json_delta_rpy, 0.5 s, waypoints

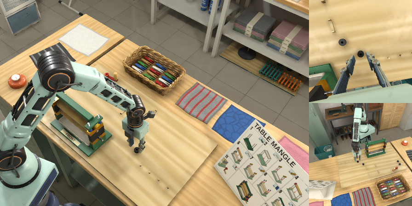R 351 -326 64, -1 -1 -100, -26 -97 1, 43. Base. Camera -270 -619 1253, 58 20 -79, 37 -93 3

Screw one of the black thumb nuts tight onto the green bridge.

{"arm": {"position": {"x": 0.9, "y": -1.6, "z": -25.7}}, "base": {"forward": 0.1, "left": 0.0, "turn_left": 0.0}}
